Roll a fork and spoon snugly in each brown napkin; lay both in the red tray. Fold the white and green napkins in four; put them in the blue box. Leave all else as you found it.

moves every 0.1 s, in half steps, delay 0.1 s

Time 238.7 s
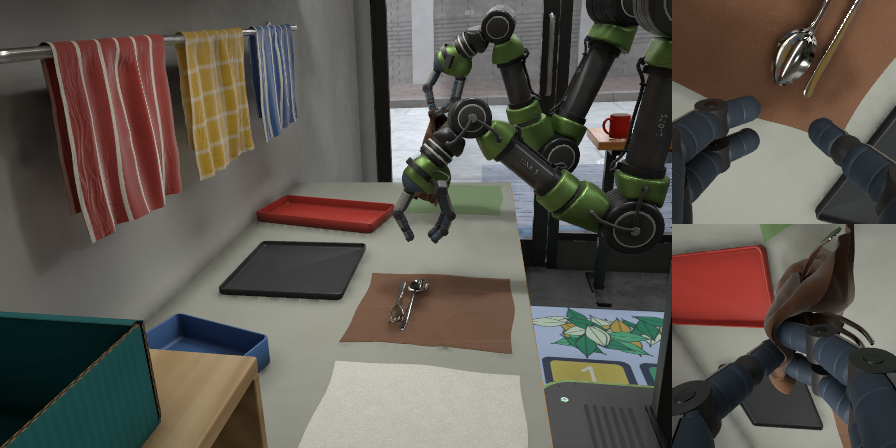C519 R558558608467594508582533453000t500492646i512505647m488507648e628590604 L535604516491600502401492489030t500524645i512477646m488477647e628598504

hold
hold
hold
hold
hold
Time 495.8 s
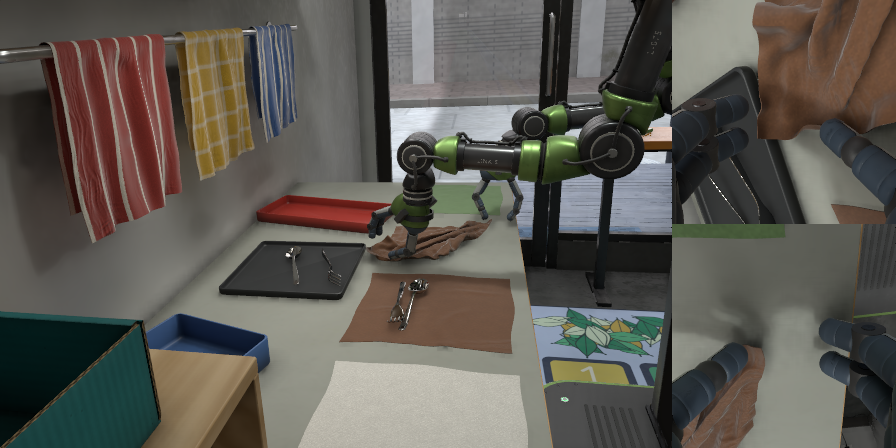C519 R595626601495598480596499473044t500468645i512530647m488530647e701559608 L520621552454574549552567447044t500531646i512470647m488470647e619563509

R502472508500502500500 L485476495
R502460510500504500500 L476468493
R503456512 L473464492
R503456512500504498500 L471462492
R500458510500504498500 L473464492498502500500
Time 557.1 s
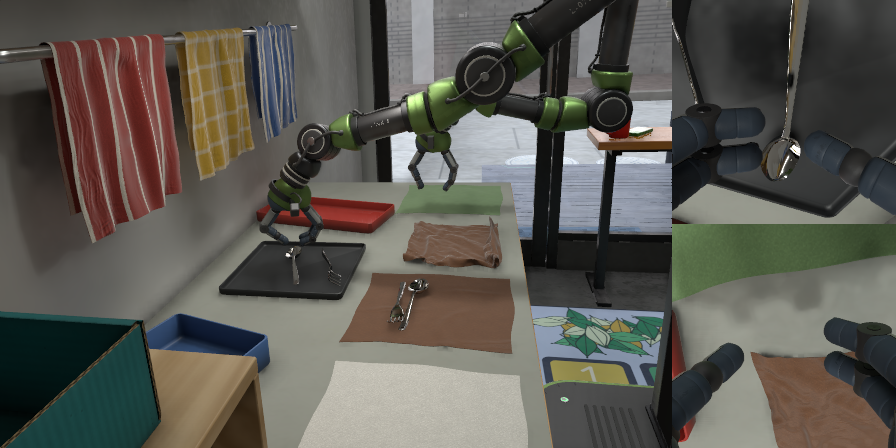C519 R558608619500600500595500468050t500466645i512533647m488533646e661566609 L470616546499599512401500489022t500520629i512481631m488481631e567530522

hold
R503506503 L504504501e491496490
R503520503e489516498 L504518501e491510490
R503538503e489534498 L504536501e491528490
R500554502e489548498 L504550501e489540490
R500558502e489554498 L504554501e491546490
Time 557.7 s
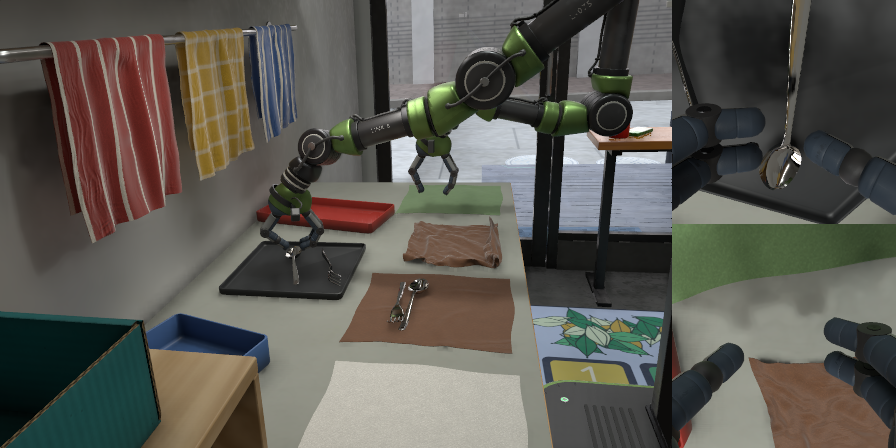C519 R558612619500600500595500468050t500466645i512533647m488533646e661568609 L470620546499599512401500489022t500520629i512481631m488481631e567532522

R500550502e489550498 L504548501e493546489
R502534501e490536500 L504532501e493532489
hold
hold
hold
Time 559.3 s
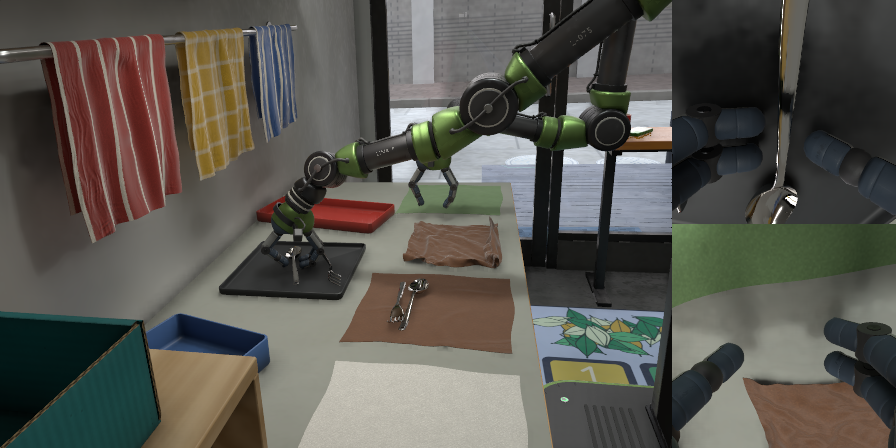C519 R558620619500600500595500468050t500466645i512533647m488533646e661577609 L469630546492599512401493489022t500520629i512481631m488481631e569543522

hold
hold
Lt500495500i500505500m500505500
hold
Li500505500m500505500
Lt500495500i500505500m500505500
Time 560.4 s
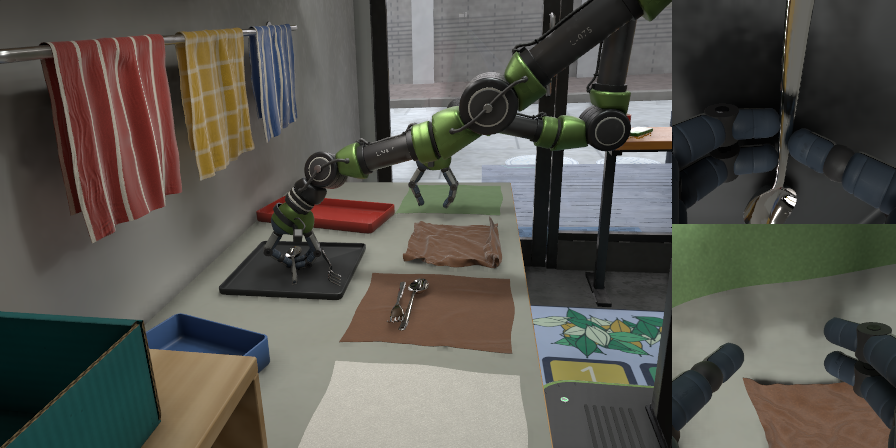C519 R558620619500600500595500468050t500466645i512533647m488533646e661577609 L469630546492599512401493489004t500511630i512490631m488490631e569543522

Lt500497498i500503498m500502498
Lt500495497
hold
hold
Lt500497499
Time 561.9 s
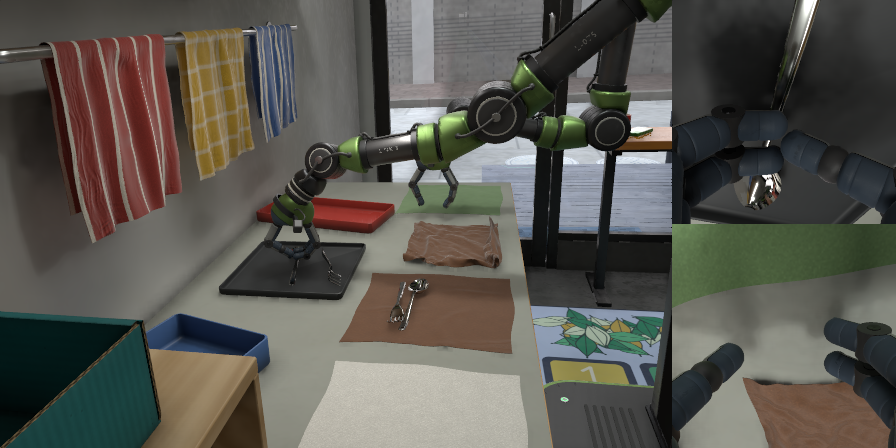C519 R558620619500600500595500468050t500466645i512533647m488533646e661577609 L469624546492599512401493489000t500507628i512493629m488493629e572547521

L514470505i500501500m500501500
L515470505498500500500
L517472504t500499500i500501500m500501500
L515472505
L511480504i500501500m500501500
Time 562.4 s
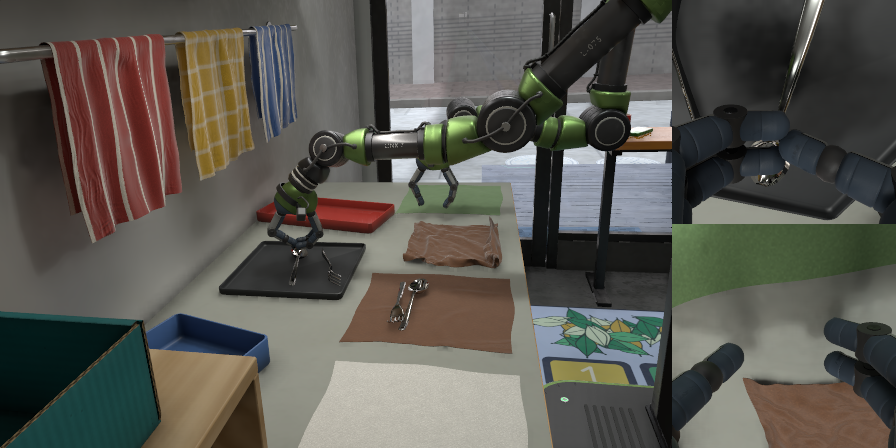C519 R558620619500600500595500468050t500466645i512533647m488533646e661577609 L471619546491599511401492489000t500506628i512494629m488494629e577551521

Lt500499500i500501500m500501500
hold
Li500501500m500501500
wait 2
Lt500502500i500498500m500498500
Lt500508501i500492501m500492501
Lt500513501i500488501m500488501
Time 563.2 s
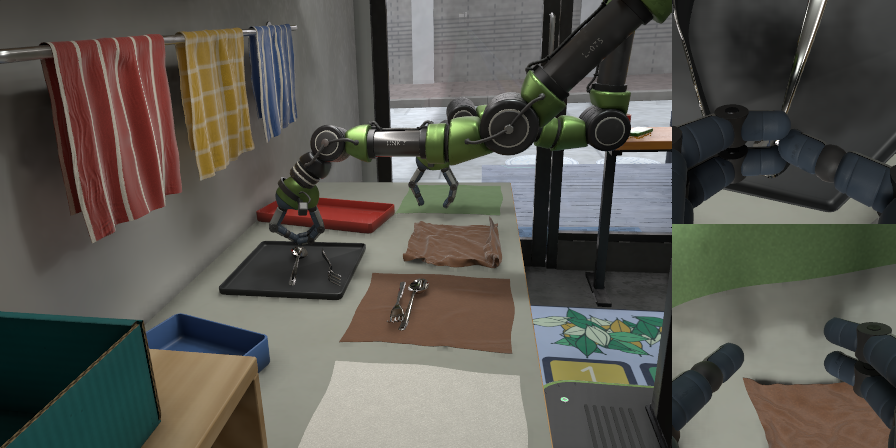C519 R558620619500600500595500468050t500466645i512533647m488533646e661577609 L472616546491599511401493489000t500506628i512494630m488494630e578552520

Li500489501m500489501
Lt500507501
hold
hold
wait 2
L500510498500506500500
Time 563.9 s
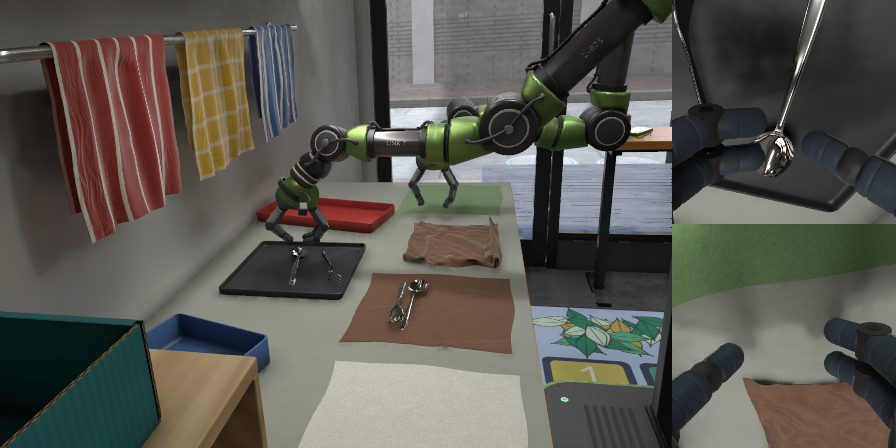C519 R558620619500600500595500468050t500466645i512533647m488533646e661577609 L472616546491599511401493489019t500519630i512482631m488482631e578552520

L497522497500512500500
L495530495500516498500
L492534494500518498500
L492534494500518498500
L494534493500518498500
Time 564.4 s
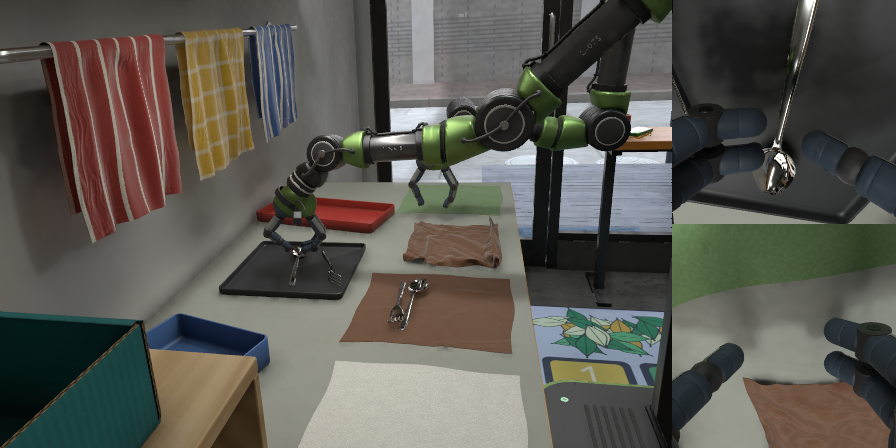C519 R558620619500600500595500468050t500466645i512533647m488533646e661577609 L471621545494599512400494498019t500519630i512482631m488482631e575550520

L497528497
L501526498
L502522501
L504522501500502500500
L504520501
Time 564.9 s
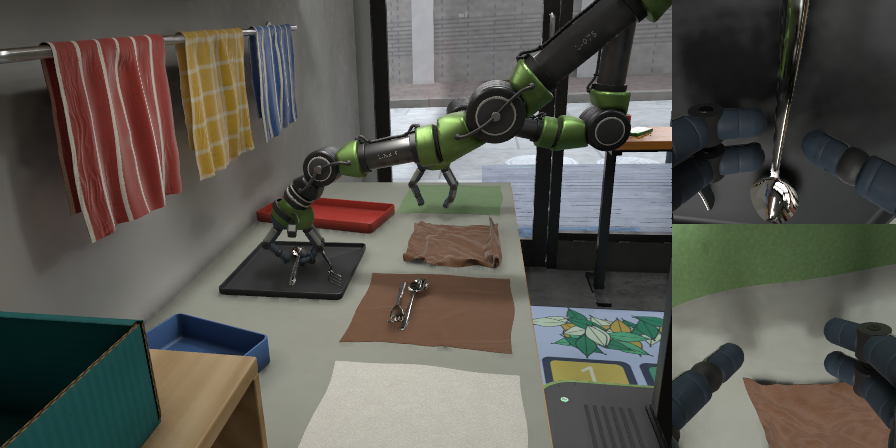C519 R558620619500600500595500468050t500466645i512533647m488533646e661577609 L470627545495599512400495505019t500519630i512482631m488482631e571546519

L504518501
L504514501
hold
hold
hold
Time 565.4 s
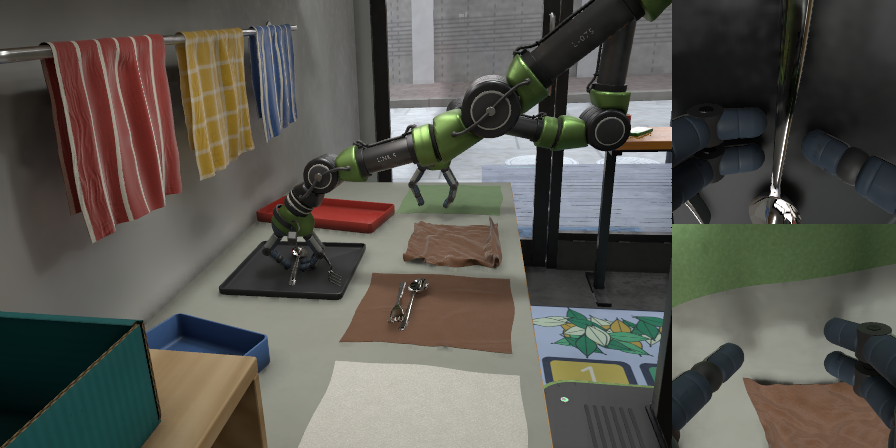C519 R558620619500600500595500468050t500466645i512533647m488533646e661577609 L470630545495599512400495506019t500519630i512482630m488482631e569544520

hold
Lt500495500i500505500m500505500
hold
Lt500495500m500505500
Lt500495500i500505500m500505500
Lt500495500i500505500m500505500
Lt500495500m500505500
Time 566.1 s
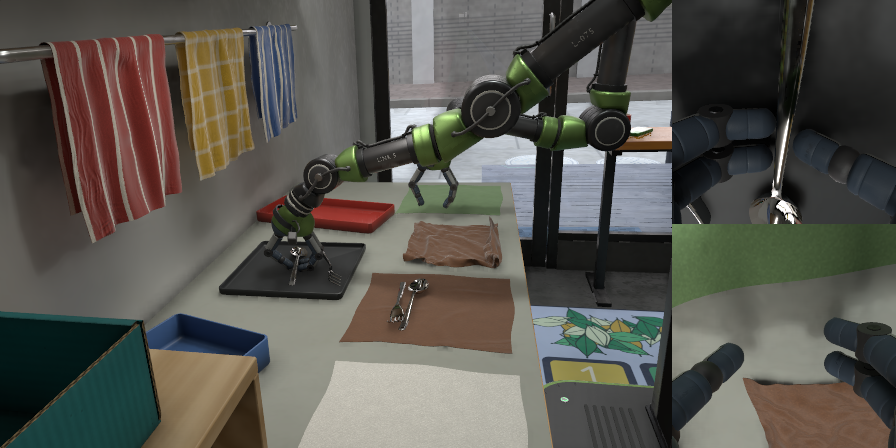C519 R558620619500600500595500468050t500466645i512533647m488533646e661577609 L470630544495599512400495506009t500513630i512487630m488487631e569544520

Lt500500499i500499500m500505500
Lt500498498i500501499m500501499
Lt500496497i500503498m500502498
hold
hold
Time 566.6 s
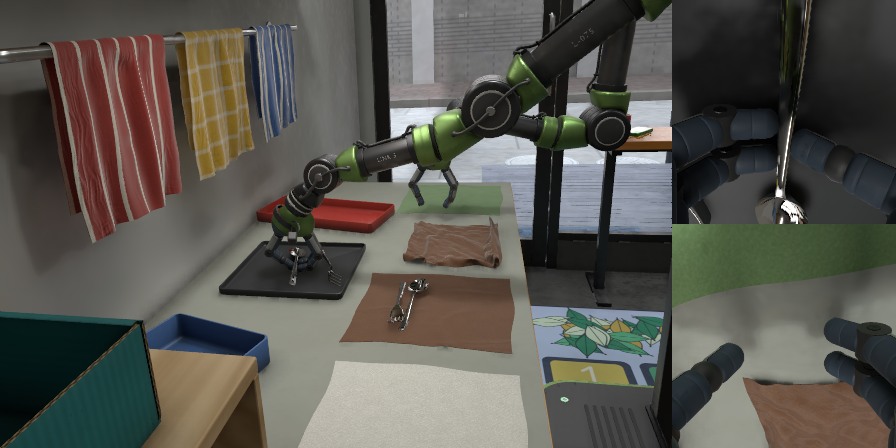C519 R558620619500600500595500468050t500466645i512533647m488533646e661577609 L470630544495599512400495506004t500511629i512489630m488490631e569544520

hold
L505490503m500502499
L505482503t500499500i500501500
L504476501
L504476501
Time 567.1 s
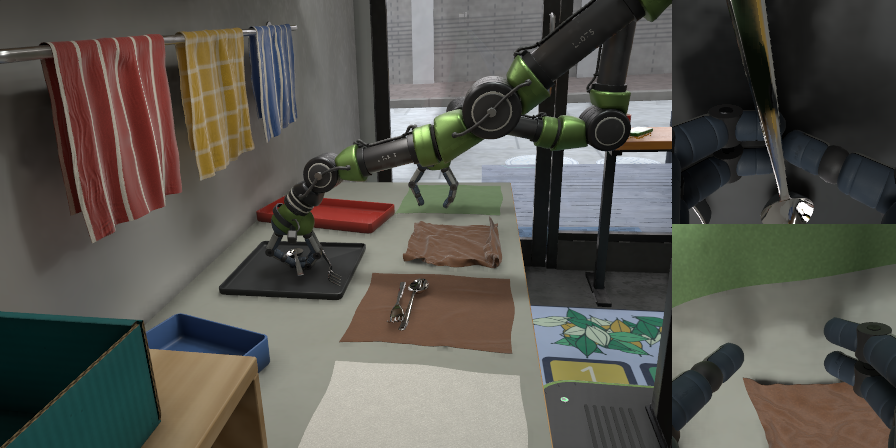C519 R558620619500600500595500468050t500466645i512533647m488533646e661577609 L470629545495599512400495506000t500507627i512492629m488492630e570545520

L504476501t500499500i500501500m500501500
L504476501
L505476503t500500501i500500501
L503476503
L503482503
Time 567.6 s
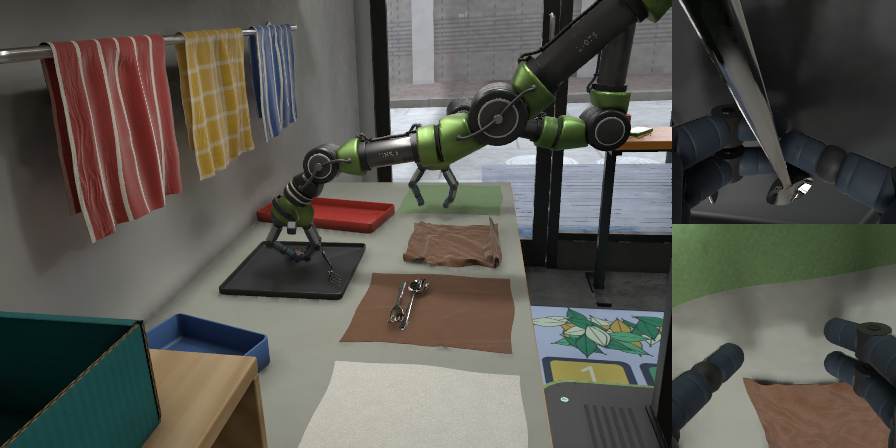C519 R558620619500600500595500468050t500466645i512533647m488533646e661577609 L470625544495599512400495506000t500506628i512493629m488493630e572548519

Li500501500
Lt500499500
hold
Lm500501500
hold
L502502501
L502508501m500501500
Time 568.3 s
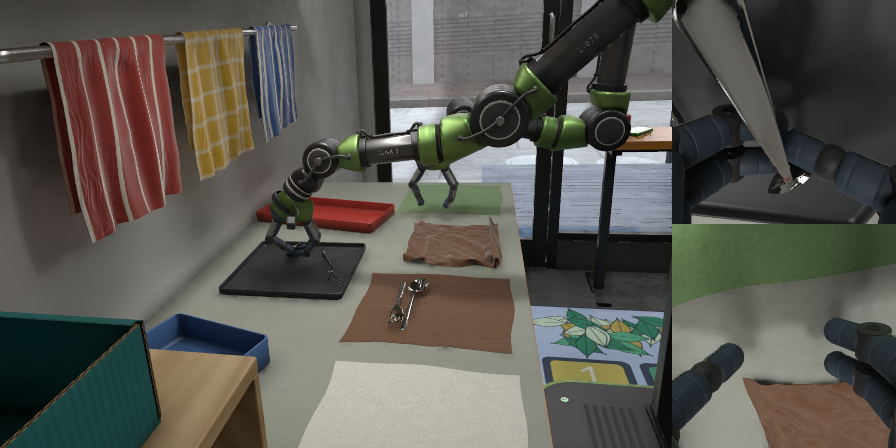C519 R558620619500600500595500468050t500466645i512533647m488533646e661577609 L470622545495599512400495506000t500506629i512493630m488493630e573548519

L502514501
L504516501
L504516501i500501500
L504518501t500499500
L502518501
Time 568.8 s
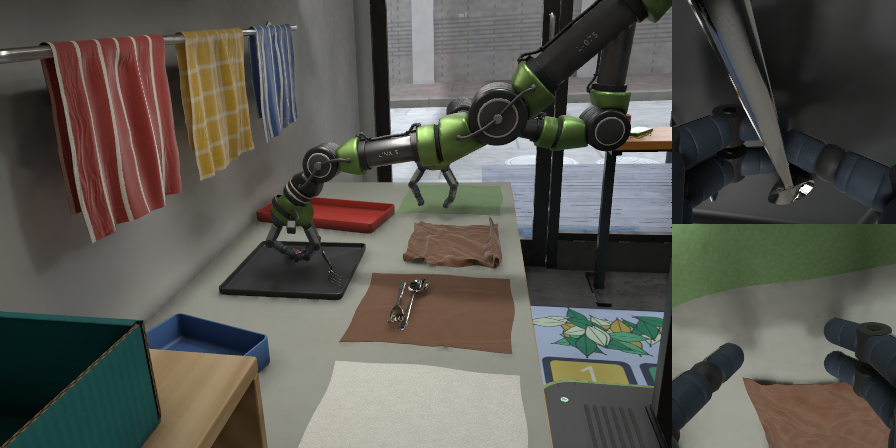C519 R558620619500600500595500468050t500466645i512533647m488533646e661577609 L470625545496599512400495506000t500506629i512494630m488494630e572547519

L504518501m500501500
L504518501
L505516503
L505514503t500501500i500499500m500499500
Lt500506500i500495500m500495500
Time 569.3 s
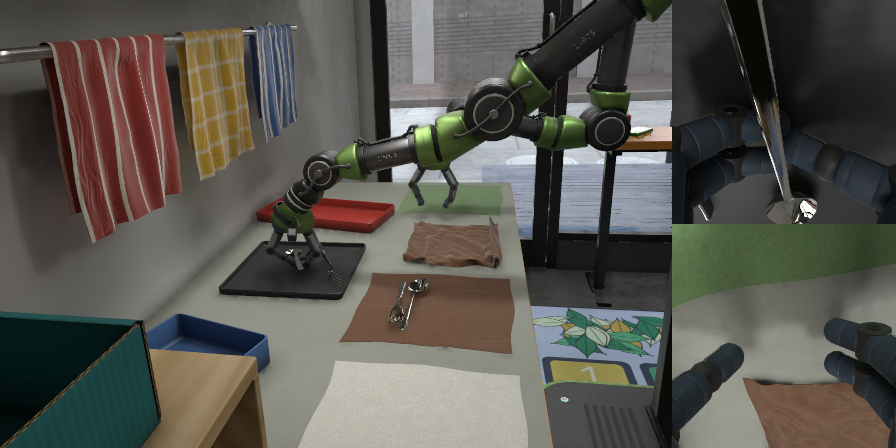C519 R558620619500600500595500468050t500466645i512533647m488533646e661577609 L470629544495599512400495506000t500506629i512494630m488494630e570545520

Lt500511501i500490501m500490501
Lt500512501i500489501m500489501
hold
Lm500495500
hold
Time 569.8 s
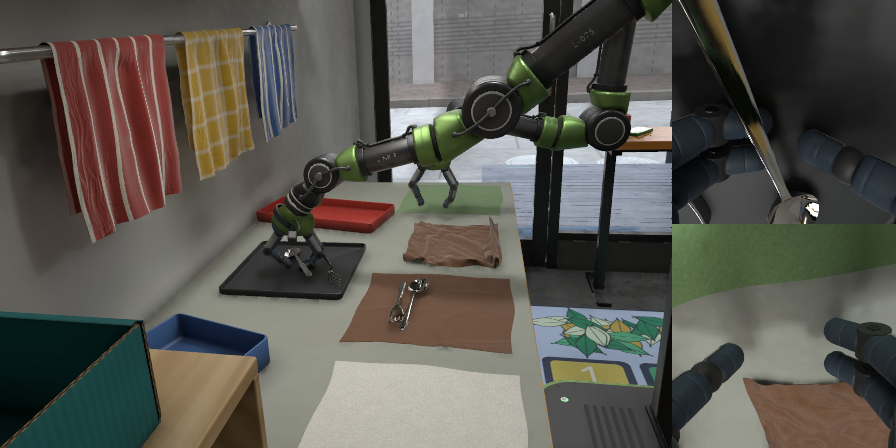C519 R558620619500600500595500468050t500466645i512533647m488533646e661577609 L470630545495599512400495506016t500517630i512484631m488484631e569544520

hold
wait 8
L504498501t500503500i500497500m500498500
L502496501t500504500i500496500m500497500
Lt500505500i500495500m500495500
L502496501m500497500
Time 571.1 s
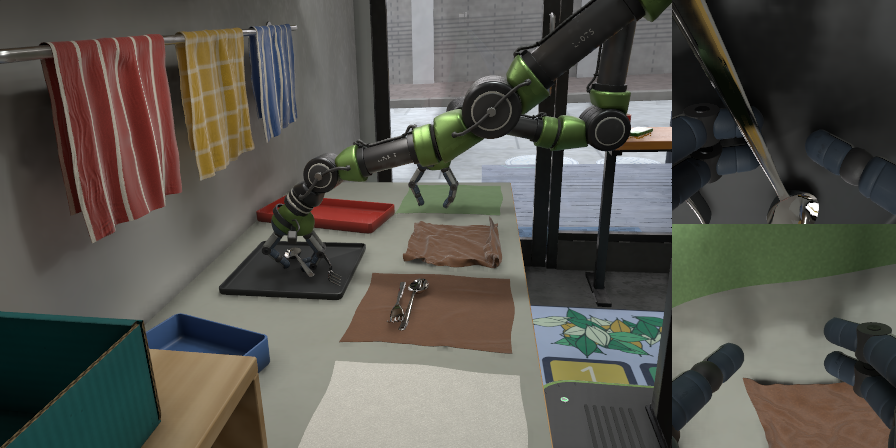C519 R558620619500600500595500468050t500466645i512533647m488533646e661577609 L470630545495599512400495506024t500522630i512480631m488480631e569544520

L502496501t500504500i500496500m500495500
L502494501
Lt500505500i500495500m500495500
L502494501t500503499i500497499
L503494503t500505499i500495499m500495499
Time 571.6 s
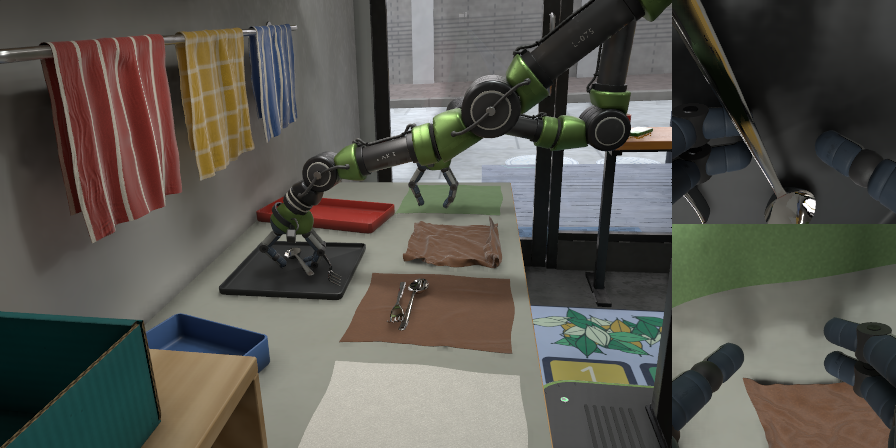C519 R558620619500600500595500468050t500466645i512533647m488533646e661577609 L469629545495599512400495506036t500527630i512474631m488474631e569544520

L502494501m500497500
L502494501t500505500i500495500m500495500
L502494501t500504501i500496501m500496501
L502492501t500504504i500495504m500495504
Lt500504504m500496504
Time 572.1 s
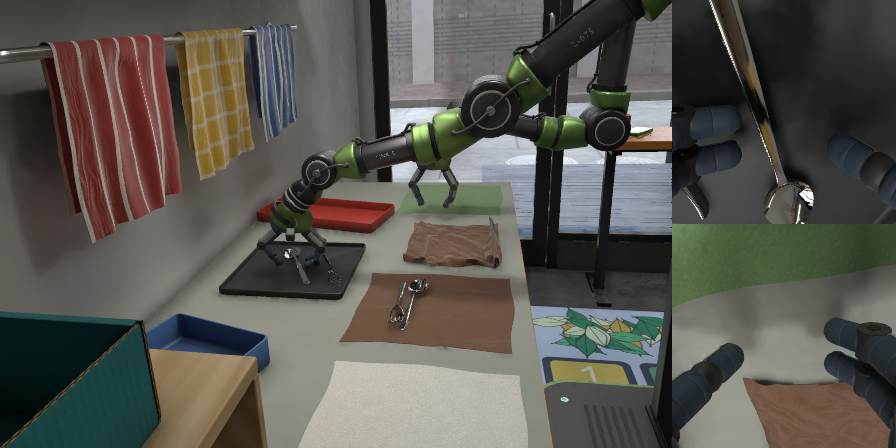C519 R558620619500600500595500468050t500466645i512533647m488533646e661577609 L469628545495599512400495506048t500533630i512468631m488468631e569544520

L502494501t500504505i500496505m500496505
L502494501t500504505i500497505m500496505
L502492501t500504505i500496505m500496505
L502492501t500503505i500497505m500497505
L502494501t500503505i500497505m500497505
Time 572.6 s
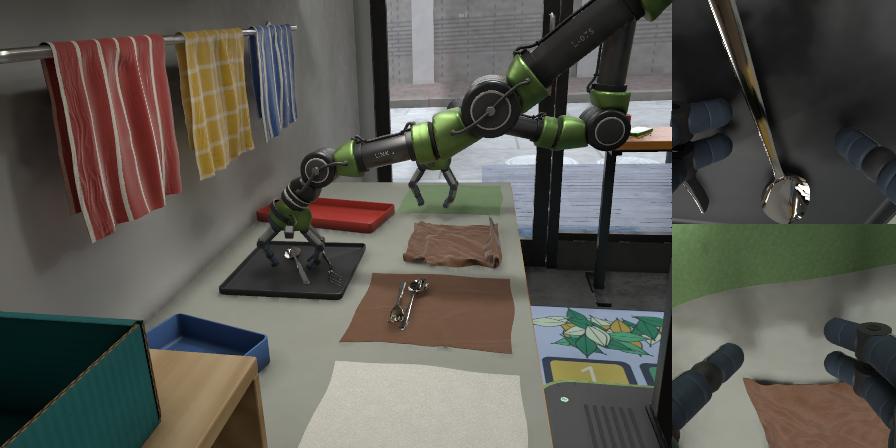C519 R558620619500600500595500468050t500466645i512533647m488533646e661577609 L469627545495599512400495506061t500540637i512462639m488461639e569544520

L502494501m500498503
hold
hold
hold
L505500505500494500500t500498498i500501498m500502499
L506498509500488500500t500496500i500503500m500503500
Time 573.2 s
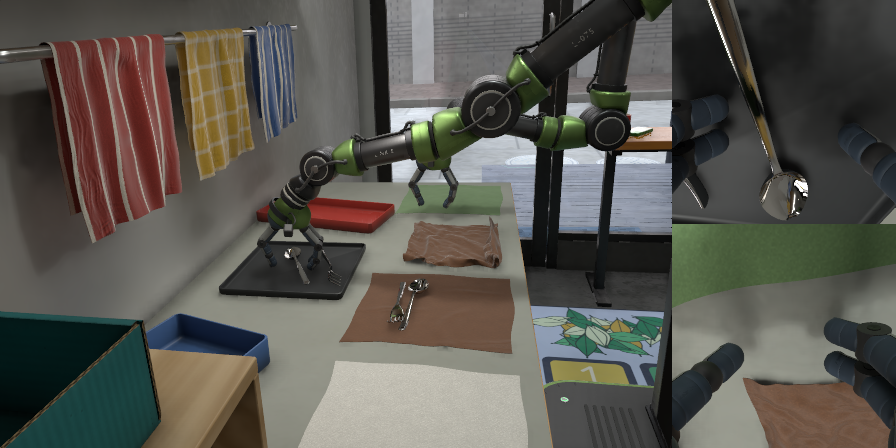C519 R558620619500600500595500468050t500466645i512533647m488533646e661577609 L468626545495599512400495506066t500542641i512459643m488459642e569544520

L507498511500484498500t500497496i500503496m500504496
L509498512500482498500t500499500i500501500m500501500
L509498512500482498500t500497499i500502499m500503499
L509500512500482498500t500497493i500503493m500503493
L509500510500482498500t500497493i500503493m500503493
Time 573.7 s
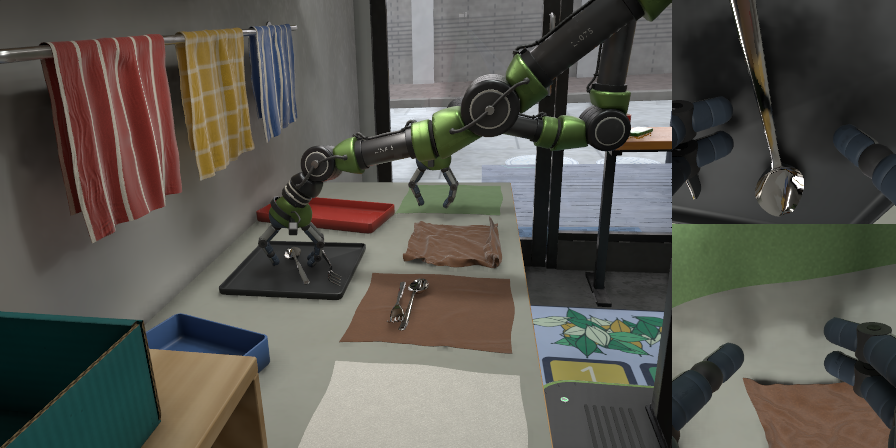C519 R558620619500600500595500468050t500466645i512533647m488533646e661577609 L469626546495599512400496495060t500539640i512462641m488462641e569544521

L509500510500482498500t500495491i500506491m500506491
L509498510500482498500m500503495
L507498513500482500500t500496497i500504497m500504497
L507498513502482500500t500496499i500504499m500504499
L509500510501484498500t500495499i500506499m500505499
